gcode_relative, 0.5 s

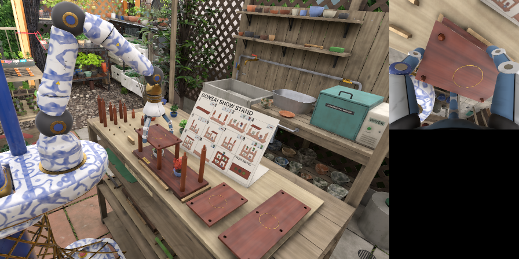R 415 -66 147, 0 0 -100, 1 -100 0, 130, tips 0 -69 149, 65 36 147, -66 36 147. Base. Camera -54 -847 640, 60 66 -46, 77 -64 8

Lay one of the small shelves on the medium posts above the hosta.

G91 G1 X0.0 Y0.0 Z0.5 A0.0 B0.0 C0.0 S142.1
M100 (thumb) 0.0 -13.3 -1.7
M100 (index) 13.8 6.6 -2.9
M100 (middle) -12.7 6.9 -2.9
